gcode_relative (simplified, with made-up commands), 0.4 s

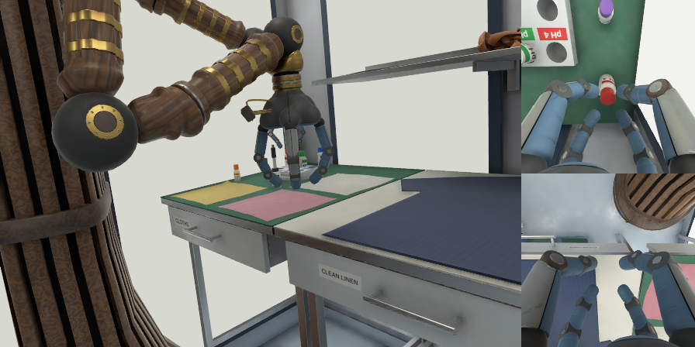R 379 -220 930, 0 0 -100, 41 91 0, 55, tips 0 -37 179, 37 0 179, 0 37 179, -37 0 179. L 701 603 910, -2 5 -100, -91 41 3, 46, tips 0 32 179, 32 0 179, 0 -33 179, -33 0 179. Base. Camera 70 -956 1083, 30 94 -17, 94 -32 -11

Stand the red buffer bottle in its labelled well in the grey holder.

T1 G91 G1 X0.0 Y0.0 Z0.0 A0.0 B0.0 C0.0 S54.5
T2 G91 G1 X-0.7 Y-0.8 Z-17.2 A0.0 B0.0 C0.0 S45.7
